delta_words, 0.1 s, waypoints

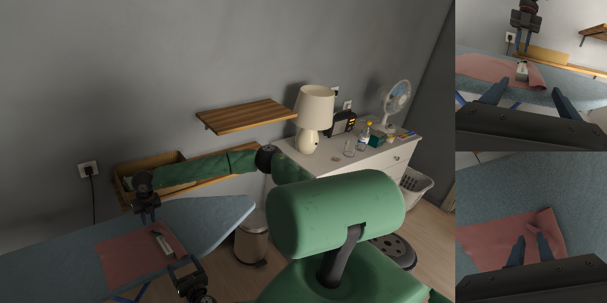R -298 922 899, 0 100 0, 86 0 51, 25. L -138 978 733, -51 0 86, 86 0 51, 88. Base. Camera 975, 2 53 85, 100 -4 0

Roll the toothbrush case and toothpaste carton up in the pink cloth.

R right 13 up 1 near 6 tipaway 0 L left 1 away 2 tipaway 0 B500500500
